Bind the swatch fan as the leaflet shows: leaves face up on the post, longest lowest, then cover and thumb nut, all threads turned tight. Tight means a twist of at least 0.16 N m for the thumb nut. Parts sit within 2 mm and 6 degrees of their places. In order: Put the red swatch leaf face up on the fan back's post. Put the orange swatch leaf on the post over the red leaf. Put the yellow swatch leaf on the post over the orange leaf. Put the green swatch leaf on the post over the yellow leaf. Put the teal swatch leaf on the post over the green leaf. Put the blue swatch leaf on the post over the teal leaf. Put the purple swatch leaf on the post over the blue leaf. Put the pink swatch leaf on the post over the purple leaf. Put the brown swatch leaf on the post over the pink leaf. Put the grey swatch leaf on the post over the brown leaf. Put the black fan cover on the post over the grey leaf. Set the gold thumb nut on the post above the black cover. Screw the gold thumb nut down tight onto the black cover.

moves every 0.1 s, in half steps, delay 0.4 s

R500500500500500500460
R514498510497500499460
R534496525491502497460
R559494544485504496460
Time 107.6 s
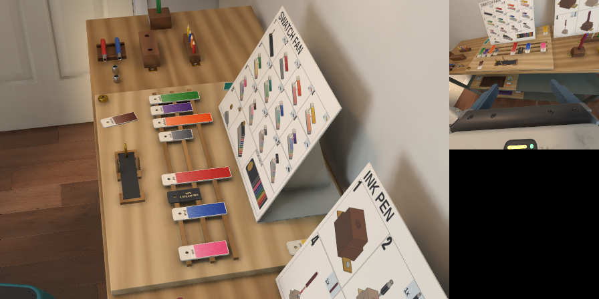C538 R391694477572559537535516408110e332604527

R575494558482504495460
R584494564486504497465
R588492566489506498500
R588492566492506498500
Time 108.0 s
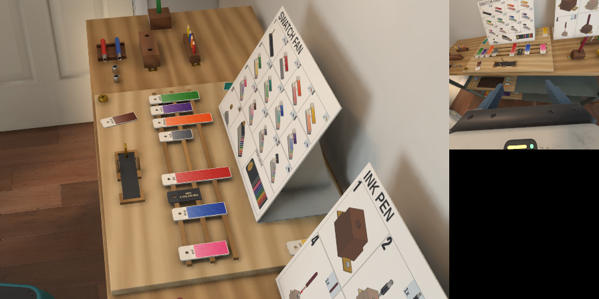C538 R398694482573560533534510407080e333602533

R589492567
R588494566500506500500
R588494566500506500500
R588494568500506500500
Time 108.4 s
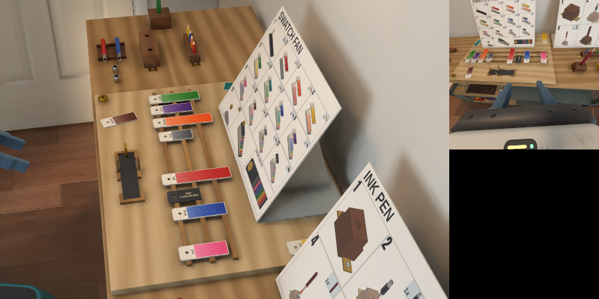C538 R413693493574562526532501405048e333601541

R589492567500506500500
R589494567500506500500
R589494567501506502500
R588496568501506502500
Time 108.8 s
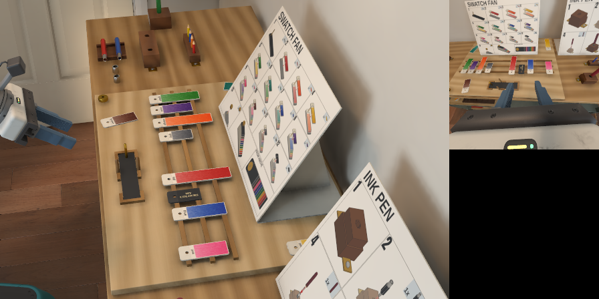C538 R434692508575562522528500404045e335600547

R589494567500508500500
R588496568500508500500
R588496568500506500500
R578496561500506500500
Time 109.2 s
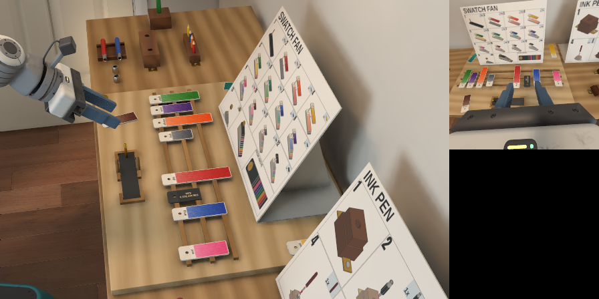C538 R450691520575563519524500403045e339601547

R559498547
R537496530501502497500
R520498515502502499500
R509498506
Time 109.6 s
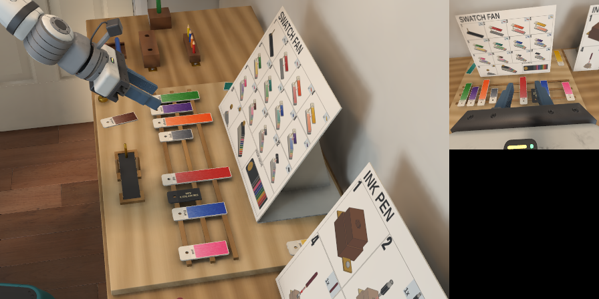C538 R470690535575564514518500402045e350603549

hold
hold
hold
R500502500
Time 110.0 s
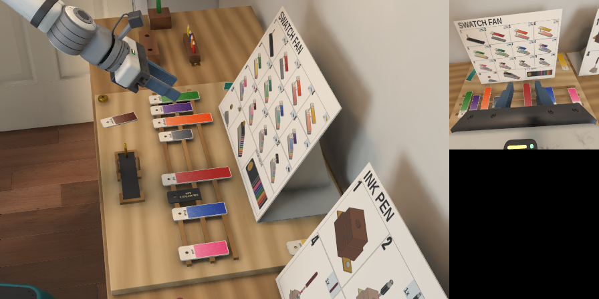C538 R475690540576564513517500401045e354604549

R500510500e500512500
R500522500e500524500
R500534500e500536500
R500542500e502540499
R500554500e506544498
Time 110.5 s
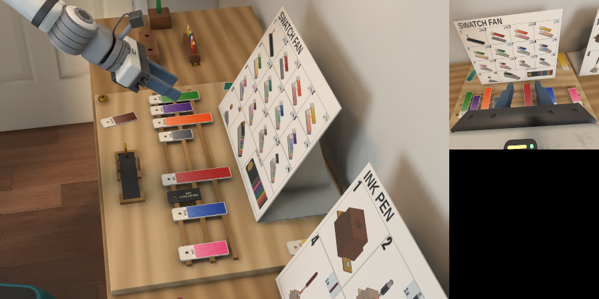C538 R475691540576564513517500401045e354604549

R500552500e504544499
R500546500e500544500
R500540500e498544501
R500542500e498544501
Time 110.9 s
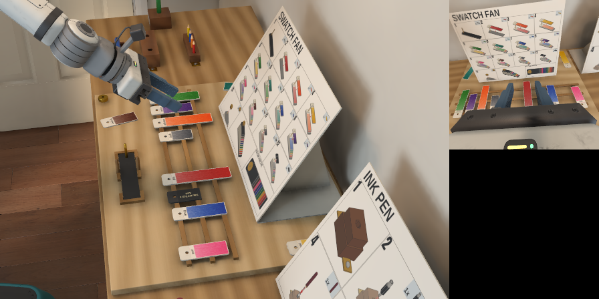C538 R475700540576564513517500401045e354612549

R500544500e500544500
R500544500e500544500
R500544500e500544500
R500544500e500544500
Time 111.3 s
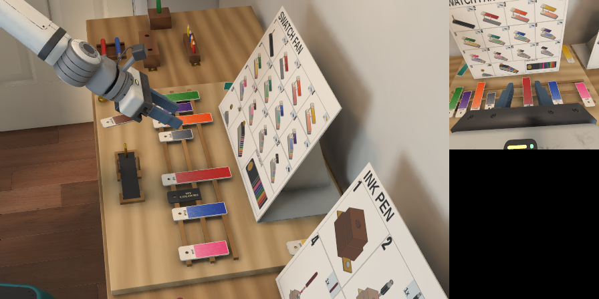C538 R476709540576564513517500401045e355622549

R500544500e500544500
R499542498e498544501
R500542500e498544501
R500542500e498544501
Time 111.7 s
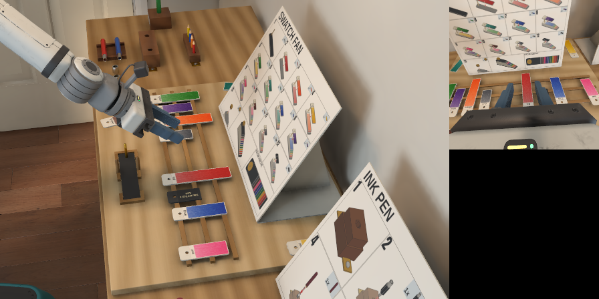C538 R476719540576564513517500401045e355631549

R498544501e500544500
R500544500e500544500
R500542500e500544500
R500540500e498542501
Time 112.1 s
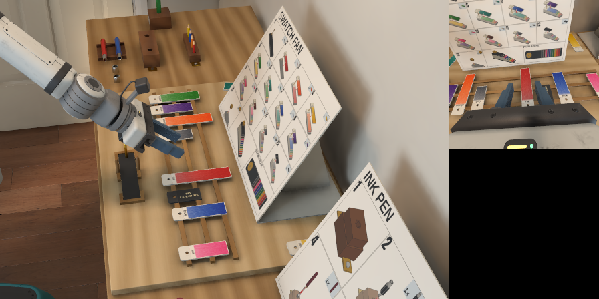C538 R476727540576564513517500401045e355638549

R500532500e494540502
R500520500e494530502
hold
hold
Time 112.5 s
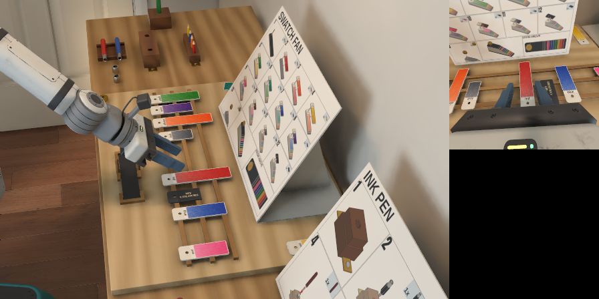C538 R476736540576564513517500401045e355647549

hold
hold
hold
R498512497
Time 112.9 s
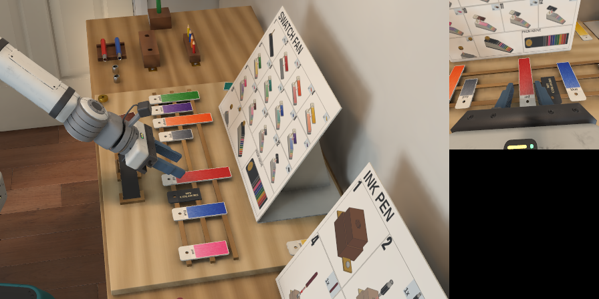C538 R476739540576563513517500401045e354653549

R497522492498498501500
R500528493
R501526497
R500520500499500503500
R500514500
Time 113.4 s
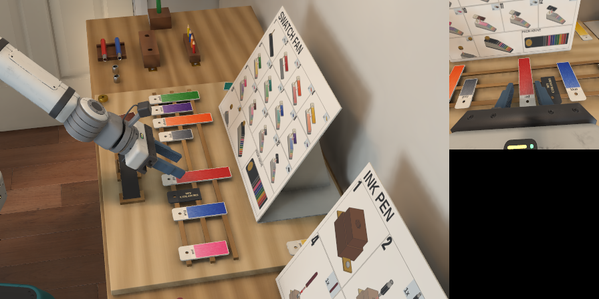C538 R475740539576564513517500401045e354653549

hold
hold
hold
R500500500500500500480
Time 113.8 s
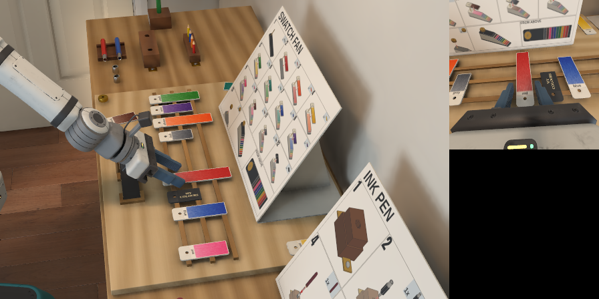C538 R475746539575565513518500402045e357654548

hold
hold
hold
hold
hold
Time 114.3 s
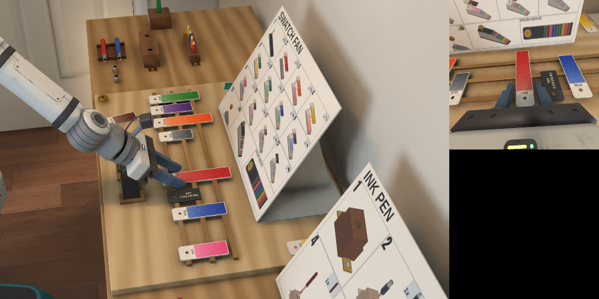C538 R475746539575565513518500402045e358654548

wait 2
R500484500501500497500
R498466501501502497500
R495452503501514494500
R492448510500526493500
R492460513500534493500
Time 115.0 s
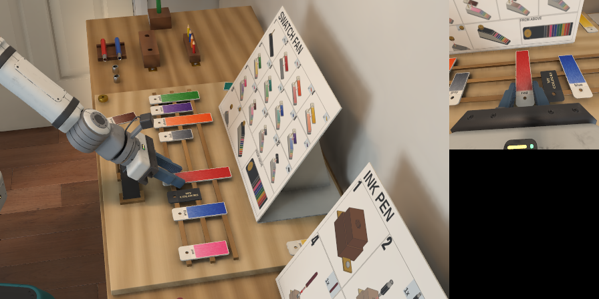C538 R475746539575565513518500402035e357654548

R492476513501538494500
R492492513502538499500
R490498514501538502500
R490500514501538504500
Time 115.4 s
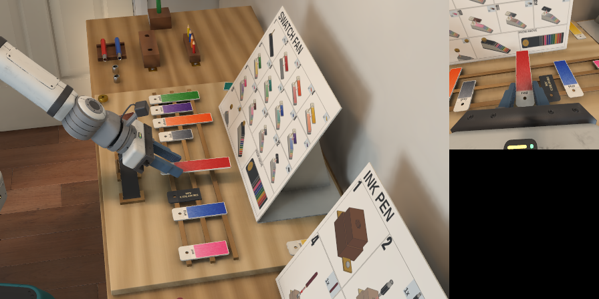C538 R474737540579562504506499400035e349652552

R490502514502538506500
R490502514501536504500
R490502514502536503500
R490502514502538503500
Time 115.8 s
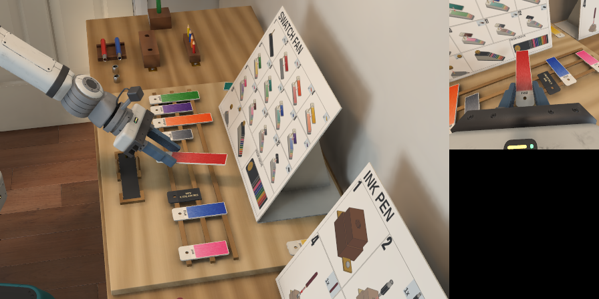C538 R473735542577561483478500402035e347651556

R490500514502538503500
R490500514501538502500
R489500512501538502500
R491502511501538502500
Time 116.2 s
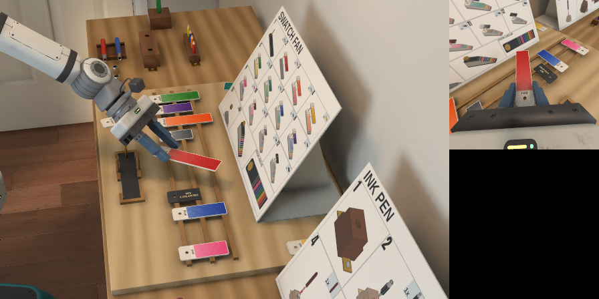C538 R470735545568563464453500412035e350652559

R489502512500538500500
R490500514500538500500
R490500514500538500500
R490500514501538502500
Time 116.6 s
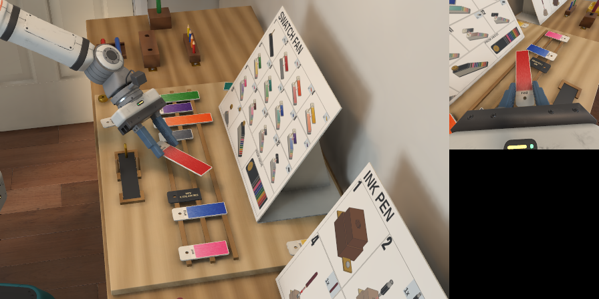C538 R468735548555565447431500428035e356654563

R488502515501538502500
R487502513500538500500
R489502512500536500500
R491500511500530500500
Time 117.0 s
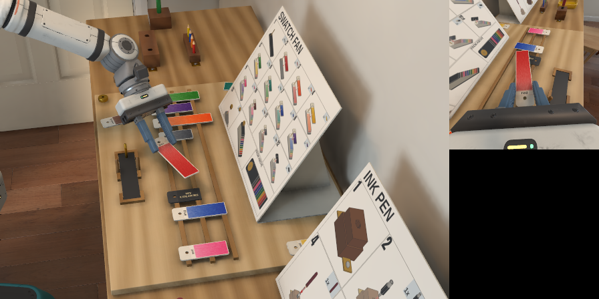C538 R466735551538565434414500450035e364657567

R494500509500522500500
R496500505500512500500
hold
R499498498500502500500
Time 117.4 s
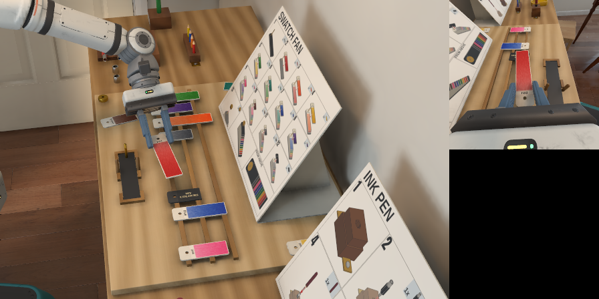C538 R464735554520565426403500474035e371661571

hold
hold
hold
hold
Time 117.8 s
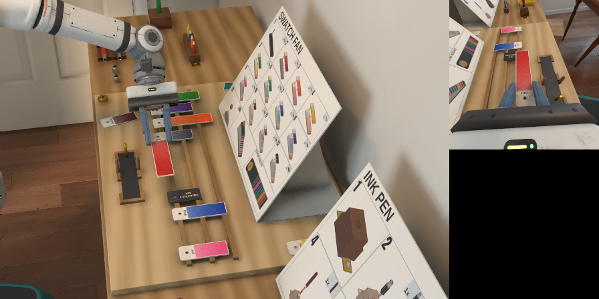C538 R463735555514565425402500482035e373662572

R473498496
R447494493
R424488489
R421490486498502501500
R437498490
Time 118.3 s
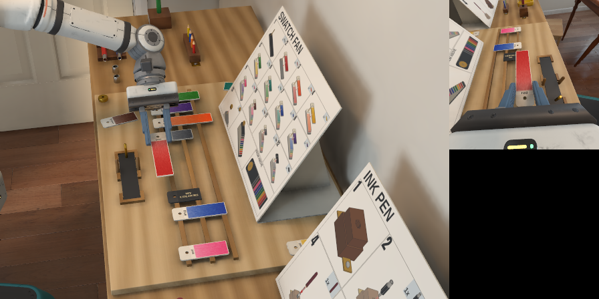C538 R463735555514565425402500482035e372662571

R463506496
R486510497500500500500
R496508498
R501506497
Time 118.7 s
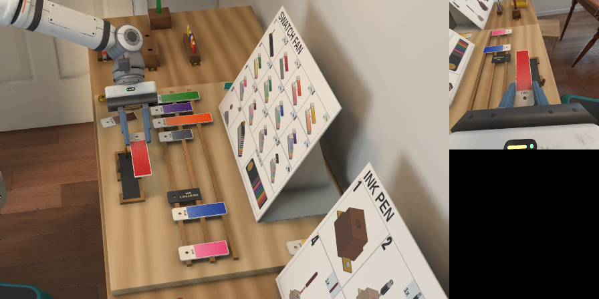C538 R449734553514564425402500482035e362657569

hold
hold
hold
hold
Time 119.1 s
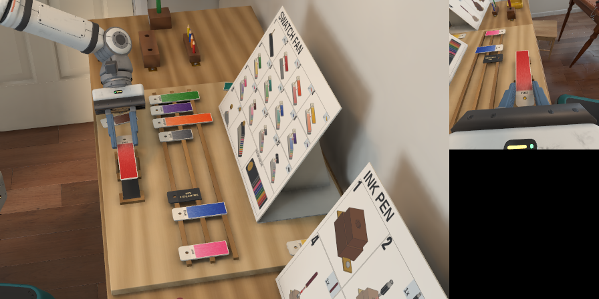C538 R444735552514564424402500482035e358655568

R500500500
R500502500
R500506500
R502510499
R500522500
R500534500
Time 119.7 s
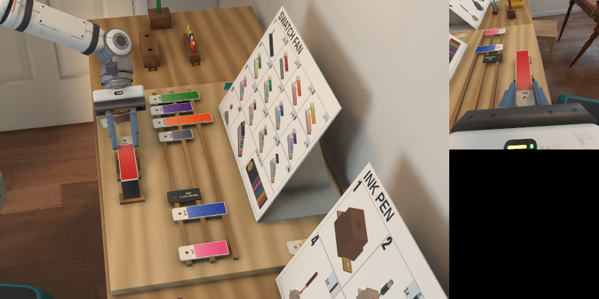C538 R445736552514564424402500482035e359655568

R500540500
R500538500
R500526500
R500512500500500500510
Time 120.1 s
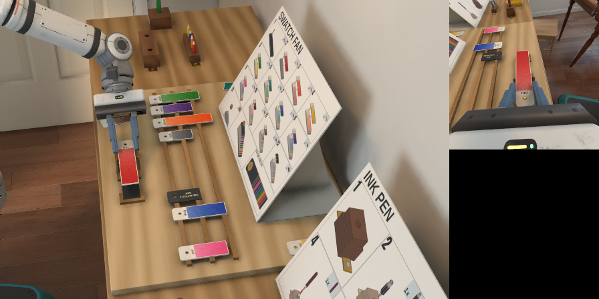C538 R445739552514564424402500482035e360656568

hold
hold
hold
hold
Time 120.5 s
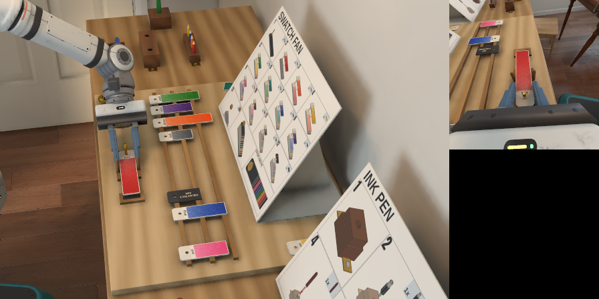C538 R445745552514564424402500482035e363657570

hold
R498474501
R499448503
R504434509500490500500
R511440517500478500500
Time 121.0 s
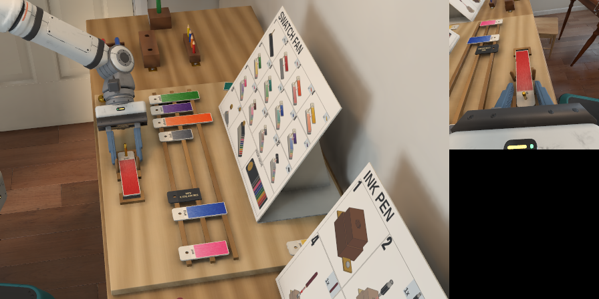C538 R445746552514564424402500482045e364658570

R515462526499470498500
R517484532499464498500
R521498534497460499500
R520498533500460500500
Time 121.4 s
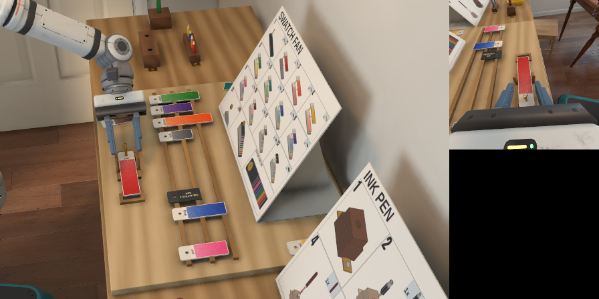C538 R446736553517564425403500478045e357655568

R518500534500462500500
R518500534500462500500
R518500534499460498500
R518498534499460498500
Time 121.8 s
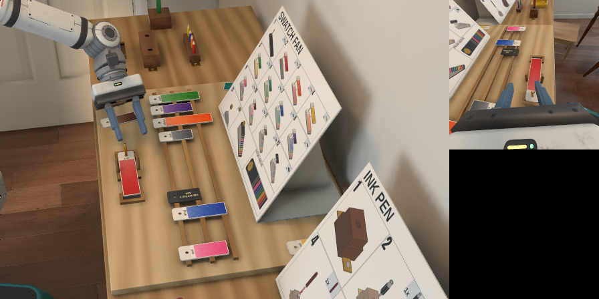C538 R449732559536563431412500453045e351653567

R518498534499460498500
R519500535500462500500
R518500534502462499500
R518498534499460498500
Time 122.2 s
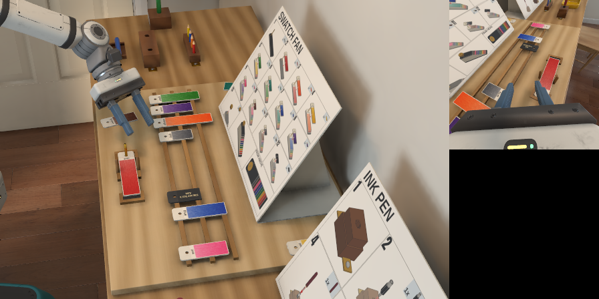C538 R453733565552563442426500433045e348652566

R518498534499460498500
R519500535499460498500
R518500534501462497500
R517500532501462497500
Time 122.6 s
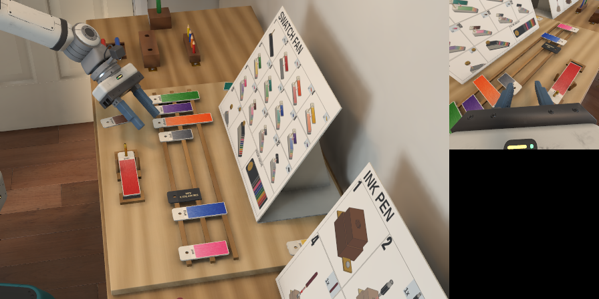C538 R457733573566563459447500415045e344651564

R518502534501460497500
R516504535499460498500
R516510535500462500500
R515516533500462500500
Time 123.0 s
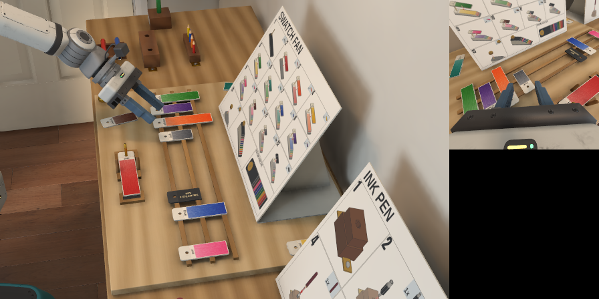C538 R462733580577561481476500403045e341650562

R514526524499468503500
R510532518501478504500
R505528511501490504500
R501520504499496503500
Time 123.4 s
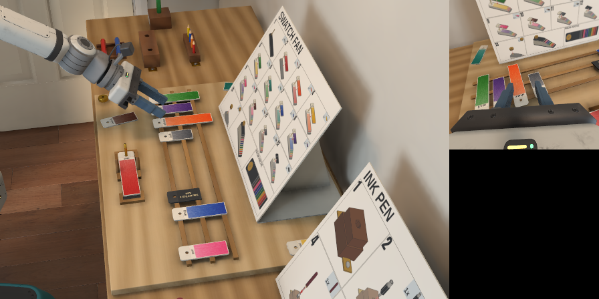C538 R465734588579561503504500400045e344651561

R498510501
hold
R502502499
R500500500500500500500
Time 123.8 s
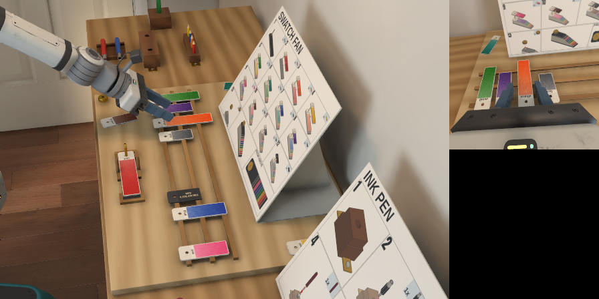C538 R467740591576563514518500402045e348652562

R500500500
hold
hold
R501508497499500503500
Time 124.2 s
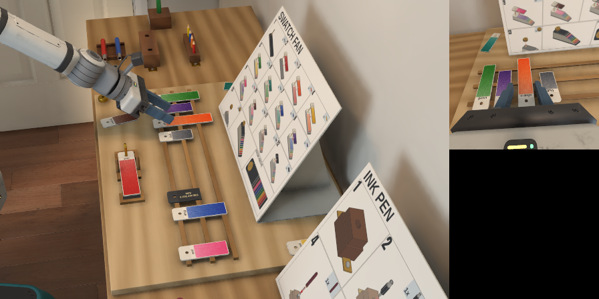C538 R467741591576564514518500402045e348652562

R499516496
R501522497499500506500
R499520498
R500516500499500503500
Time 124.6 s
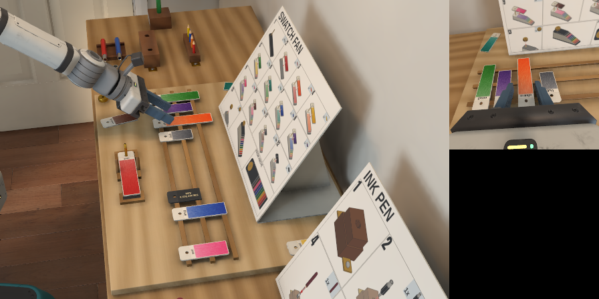C538 R467742591576564514518500402045e349652562

R500510500499500503500
R500506500
hold
hold
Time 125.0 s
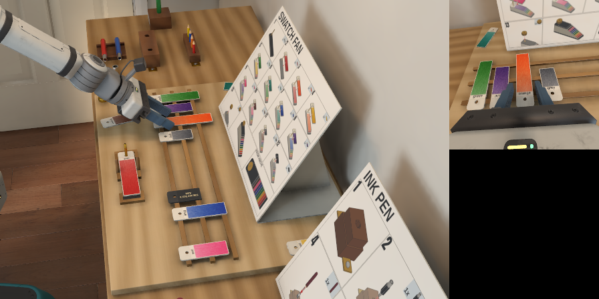C538 R467746590574566514518500402045e351652563

R500498500500500500480
hold
hold
hold
hold
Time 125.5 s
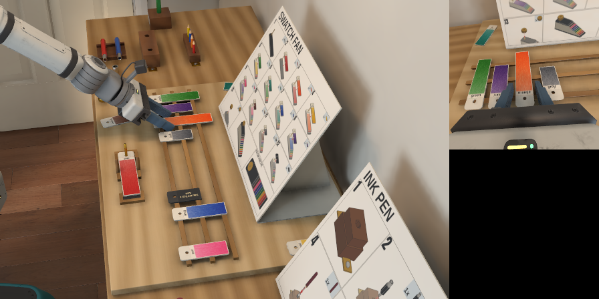C538 R467747590573567513518500402045e352653563

hold
hold
hold
R499484498501500497500
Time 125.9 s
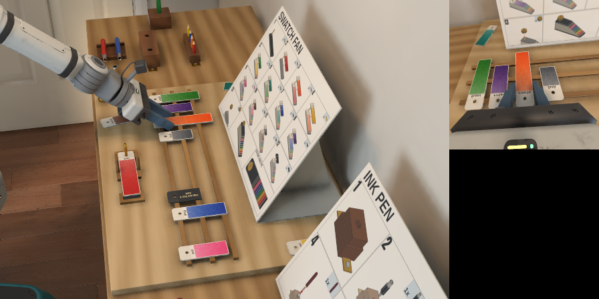C538 R467747590573567513518500402035e351653563

R498464497501502494500
R494444487502514492500
R490438478502528492500
R483452471501536497500
R482474466499538503500
R484492465499540506500
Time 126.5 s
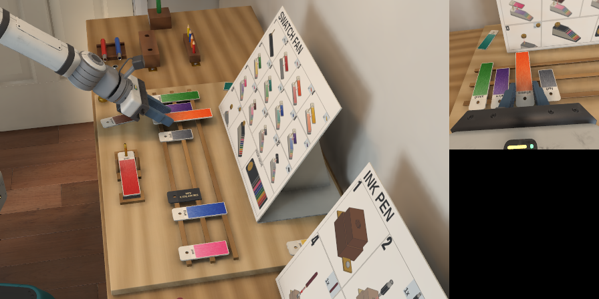C538 R467740589576564511514500401035e347651562

R484498465501540504500
R482500466501540504500
R482500466502540503500
R482500466501540502500
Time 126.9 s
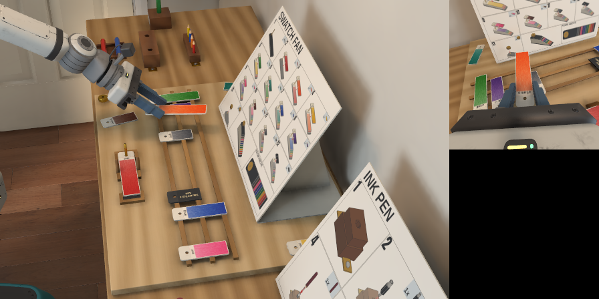C538 R463734583576564490488500401035e342650561

R481500465501540502500
R481500465499540503500
R482502466499540503500
R482502466501540502500
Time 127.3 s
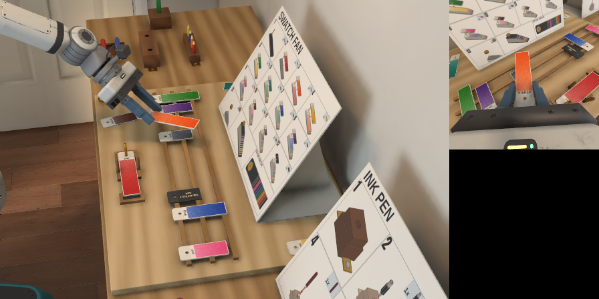C538 R459733576569566470460501408035e342651563

R482500466500540500500
R479500466500540500500
R479500466500540500500
R481500465500540500500
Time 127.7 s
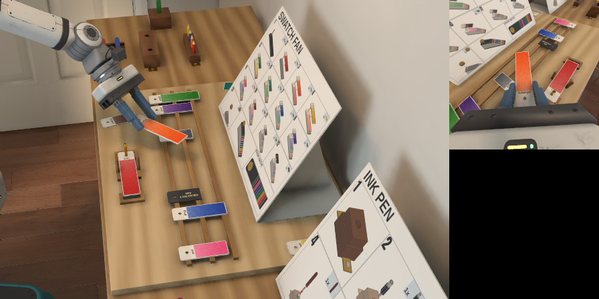C538 R455734568557566452435500424035e346651564

R481500465501540502500
R480502467499540503500
R480500467500540500500
R481500469500536500500
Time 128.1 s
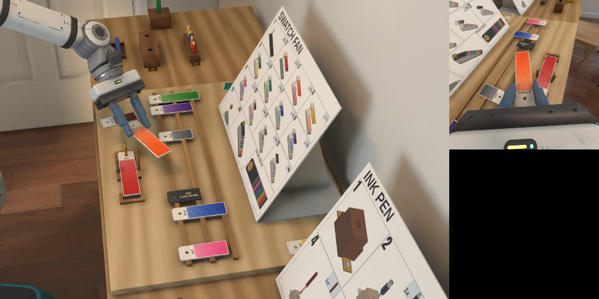C538 R451733561541566438416501445035e350652566

R485500474500532500500
R489504481500524500500
R494508487500514500500
R495508493500506500500
